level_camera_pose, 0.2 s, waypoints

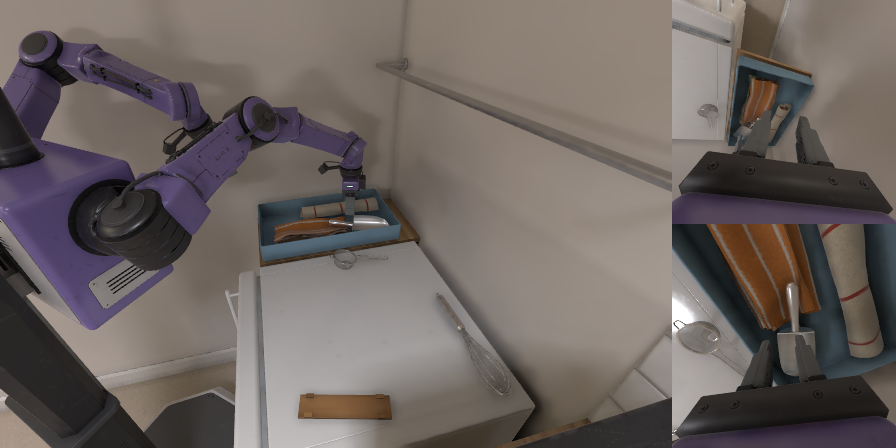R 34 532 866, -1 100 5, 6 -5 100, 32. L -303 345 790, 20 91 36, -42 -25 87, 36. Base. Camera 644, -1 57 82, 100 2 0
R508633466499600505506495600032 L424586447520591536458475587036 B500500500

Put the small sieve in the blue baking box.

R515630450482598501495498600032 L424586447520591537458474587036
